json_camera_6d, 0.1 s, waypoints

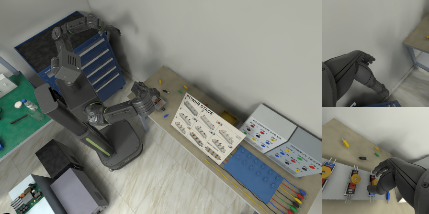R -55 -83 1314, 6 48 88, 93 -35 13, 34, tips 12 16 104, 18 63 106, 4 63 106, -11 63 102, -23 64 91. L -350 -521 1323, 7 47 88, -82 52 -22, 81, tips 13 10 103, 18 -89 104, 3 -90 105, -11 -90 102, -24 -88 86. Base. Camera 1211, -7 -47 -88
{"right": {"position": [-0.055, -0.083, 1.314], "rotation": [-0.366, -0.808, 0.463, 0.929, -0.348, 0.126], "gripper": 0.034, "thumb": [0.012, 0.016, 0.104], "index": [0.018, 0.063, 0.106], "middle": [0.004, 0.063, 0.106], "ring": [-0.011, 0.063, 0.102], "little": [-0.023, 0.064, 0.091]}, "left": {"position": [-0.350, -0.521, 1.323], "rotation": [0.564, 0.709, -0.423, -0.823, 0.524, -0.220], "gripper": 0.081, "thumb": [0.013, 0.010, 0.103], "index": [0.018, -0.089, 0.104], "middle": [0.003, -0.090, 0.105], "ring": [-0.011, -0.090, 0.102], "little": [-0.024, -0.088, 0.086]}, "base": [0.000, 0.000, 0.000]}

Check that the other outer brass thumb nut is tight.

{"right": {"position": [-0.033, -0.064, 1.303], "rotation": [-0.563, -0.709, 0.425, 0.824, -0.525, 0.214], "gripper": 0.035, "thumb": [0.012, 0.015, 0.104], "index": [0.018, 0.063, 0.106], "middle": [0.004, 0.064, 0.106], "ring": [-0.011, 0.063, 0.102], "little": [-0.023, 0.064, 0.091]}, "left": {"position": [-0.350, -0.521, 1.323], "rotation": [0.565, 0.710, -0.421, -0.823, 0.524, -0.220], "gripper": 0.081, "thumb": [0.013, 0.010, 0.103], "index": [0.018, -0.089, 0.104], "middle": [0.003, -0.090, 0.105], "ring": [-0.011, -0.090, 0.102], "little": [-0.024, -0.088, 0.086]}, "base": [0.000, 0.000, 0.000]}
